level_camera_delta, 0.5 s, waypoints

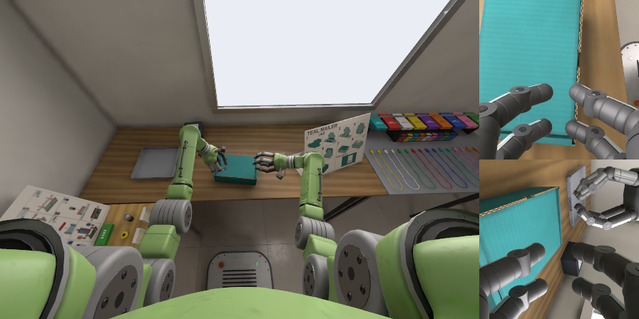R 89 663 449, -89 39 25, -38 -92 8, 23, tips 19 -20 146, 18 20 147, -18 20 147, -18 -19 146. L -89 688 446, 42 91 2, -6 5 -100, 13, tips 19 16 146, 18 -13 145, -18 -14 146, -18 14 145. Base. Camera 832, 0 82 58, 100 0 0

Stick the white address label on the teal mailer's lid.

R502503505499500500501t500500500i500500500m500500500r500500500 L501503504499500500506t500502501i500495501m500496502r500505501 B598465613
